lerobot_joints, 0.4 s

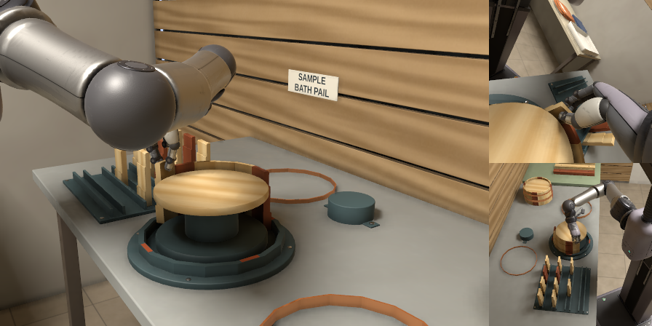R joints 119 114 57 131 -67 -77 -67, 277 -246 121, 0 4 -100, 10 99 4, 4, tips 12 30 104, 20 46 106, 5 46 106, -9 36 47. Torso joints 779. Base. Camera -395 -772 380, 84 46 -29, 48 -88 0
{"j1.pos": 119.0, "j2.pos": 113.8, "j3.pos": 56.8, "j4.pos": 131.2, "j5.pos": -66.8, "j6.pos": -76.6, "j7.pos": -67.4, "grip.pos": 5, "thumb_x.pos": 11.8, "thumb_y.pos": 30.0, "thumb_z.pos": 104.2, "index_x.pos": 19.6, "index_y.pos": 46.2, "index_z.pos": 105.7, "middle_x.pos": 5.4, "middle_y.pos": 46.3, "middle_z.pos": 105.7, "ring_x.pos": -9.1, "ring_y.pos": 35.7, "ring_z.pos": 46.7, "t1.pos": 779.4, "forward.pos": 0.0, "left.pos": 0.0, "turn_left.pos": 0.0}

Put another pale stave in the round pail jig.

{"j1.pos": 119.0, "j2.pos": 114.8, "j3.pos": 56.2, "j4.pos": 130.2, "j5.pos": -65.9, "j6.pos": -76.3, "j7.pos": -69.3, "grip.pos": 0, "thumb_x.pos": 13.0, "thumb_y.pos": 40.9, "thumb_z.pos": 100.8, "index_x.pos": 18.4, "index_y.pos": 41.1, "index_z.pos": 103.5, "middle_x.pos": 4.6, "middle_y.pos": 41.8, "middle_z.pos": 103.3, "ring_x.pos": -9.1, "ring_y.pos": 35.8, "ring_z.pos": 46.6, "t1.pos": 779.4, "forward.pos": -0.2, "left.pos": -0.1, "turn_left.pos": 0.0}
